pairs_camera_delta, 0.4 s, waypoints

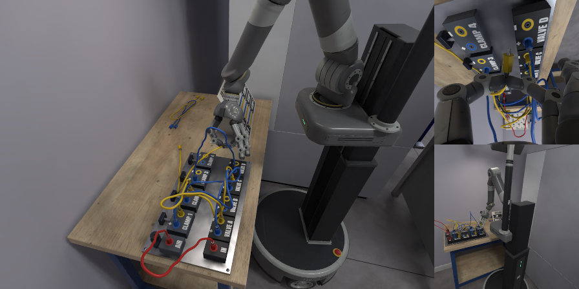R 21 8 899, -17 96 24, 88 25 -41, 0, tips 0 -13 158, 30 95 176, 0 9 161, -30 95 176. Base. Camera 747, -2 -76 -65

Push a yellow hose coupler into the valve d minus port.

position x=-1 y=+4 z=+7 rotation rx=-21.7 ry=-6.5 rz=+10.6 grip=+1 thumb thumb_x=+0 thumb_y=+18 thumb_z=-12 index index_x=+0 index_y=+0 index_z=+0 middle middle_x=+0 middle_y=-28 middle_z=-21 ring ring_x=+0 ring_y=+0 ring_z=+0 | base forward=+0 left=+0 turn_left=+0.0
